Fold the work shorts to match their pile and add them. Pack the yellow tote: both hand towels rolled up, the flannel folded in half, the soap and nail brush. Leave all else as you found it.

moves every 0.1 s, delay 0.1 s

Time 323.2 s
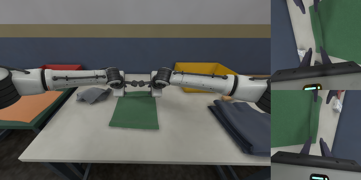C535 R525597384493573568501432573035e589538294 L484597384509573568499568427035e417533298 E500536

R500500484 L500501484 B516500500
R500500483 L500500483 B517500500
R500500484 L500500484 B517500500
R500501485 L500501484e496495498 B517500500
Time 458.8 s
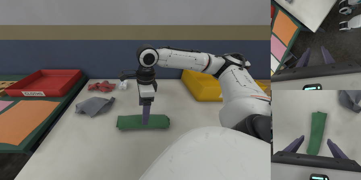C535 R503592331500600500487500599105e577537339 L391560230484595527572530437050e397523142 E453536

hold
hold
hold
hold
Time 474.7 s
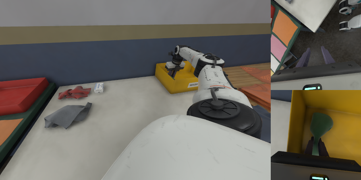C535 R572609432496598519598500522020e573542344 L392560211480595524582530450050e413523125 E443536

R500502500
hold
R500502500500500500505
R500500500
R500499500500500500510
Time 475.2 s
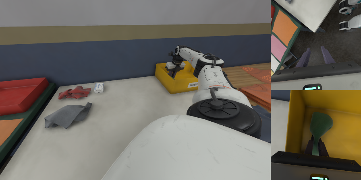C535 R573610432495598520597500522020e573542344 L392560211480595524582530450050e413523125 E443536

R500498500
R500496500500500500511
hold
R500499500500500500512
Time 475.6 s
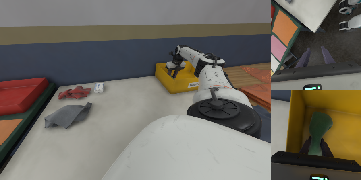C535 R573608432495598520597500523041e573541344 L392560210480595524582530450050e413523125 E443536

R500499500
R500499500500500500511
hold
R500499500500500500511
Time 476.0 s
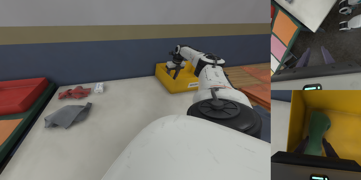C535 R573608432495598520597500523064e573541344 L392560211480595524582530450050e413523125 E443536

R501499500
R501499500500500500511
hold
R500499500
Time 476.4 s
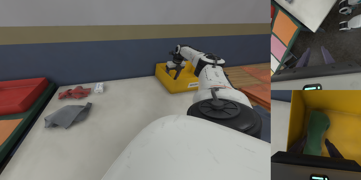C535 R573608432495598520597500523086e573541344 L392560211480595524582530450050e413523125 E443536

R500493500
R500486500
R501483501
R501483500
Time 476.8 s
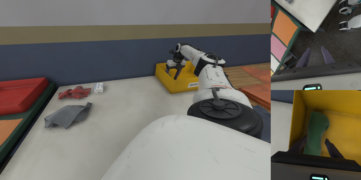C535 R573604432495598520597500523086e573541344 L392560210480595524582530450050e413523125 E443536

R500483500
R500483500
R500483500
R501482500
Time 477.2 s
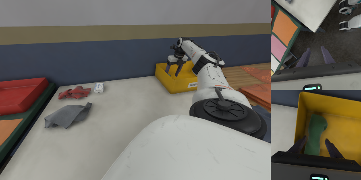C535 R573597432495598520597500523086e572540345 L392560210480595524582530450050e413523125 E443536

R501475499
R500468497
R501465495
R502464495
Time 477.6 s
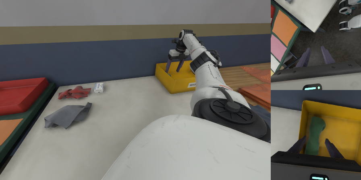C535 R573586432495598520597500523086e569538346 L392560210480595524582530450050e413523125 E443536

R501464496
R500467497
R501480498
R501493499
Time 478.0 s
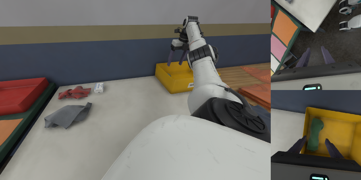C535 R574570430495598520597501523086e564532348 L392560211480595524582530450050e413523125 E443536

hold
hold
R486498494500496499497 L503500512500500498503
R473497486499491499500e521517493 L506500525501499496500
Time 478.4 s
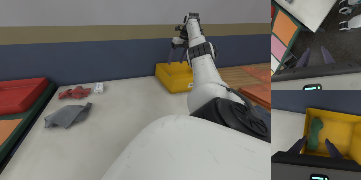C535 R574569429495598520597500523086e563530348 L392560211480595524582530450050e413523125 E443536

R466499481498488499504 L507500533501499495500
R461499478498487501500 L508500535501499494500
R458497476498486501497 L509500538501499493496
R457497475498485501500 L509500539501499493500e488484532
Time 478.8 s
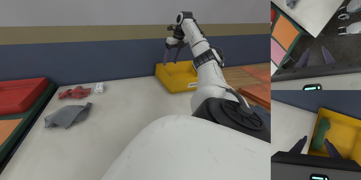C535 R560568423495598518593498538080e572537345 L395560223487596524584524452053e408517135 E443536

R457497476498485501496 L509500539502499494493e491485531
R457497477497485501500 L509500538502499494500
R457496477497486500497 L509500538501499494500
R456496477498486500500 L508500539501499494500
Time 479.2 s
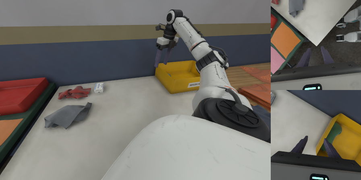C535 R542566412492599514582499557073e574538344 L400560240496597525587515453046e403511150 E443536

R456499477498485500497 L509501538502499495500
R453502477499485500500 L508505537502498497500e496495531
R450505477499485500497 L507509537501497498500e498494532
R450506478499484500500 L506510537501496499503
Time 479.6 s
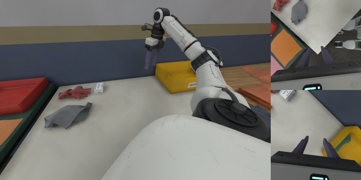C535 R522566403490599511568499573067e570538346 L404561257503597526589509455046e400508165 E443536

R450506478499484499496 L507509536501496499500
R450505478499485499500 L507509536501497499500
R450505478499485500497e472499508 L506509537501497499494
R450506478499485500500e471498507 L507510536501497499500
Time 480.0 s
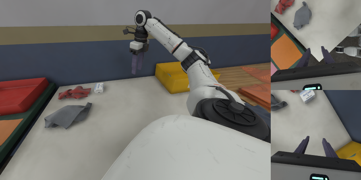C535 R500568393490599507549499587060e560538350 L407565273504596526591507460049e400508180 E443536

R450505478499484500497e468498506 L507510536501497499500e506500533
R450505478499484499500 L507509536501497499504
R450506478499485499496 L507509537501497499500
R451506478500485500500 L507510537501496499500
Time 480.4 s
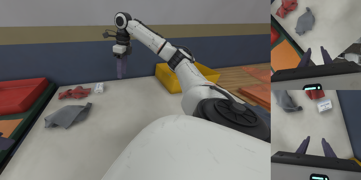C535 R478571384490599503527500596054e545538353 L410570289504596527593506464043e403508196 E443536

R454508480500486500500 L506511534501497499500
R460512483500489500500 L505514530501498499500
R464515486500491500496 L503517527500498499503e510511525
R466516488500492501500 L503518525500498499500e511510525
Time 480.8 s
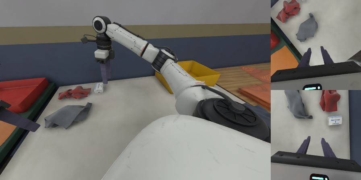C535 R458575375491600501507500600050e529539353 L413575304505596527595504468043e407513210 E443536

R467515488500492501500 L503518525500498499500e512512525
R467515487500492500500 L503519525500498499500e513514525
R466516487500492500496 L503518526500498499496
R466516487500492501500 L504518526
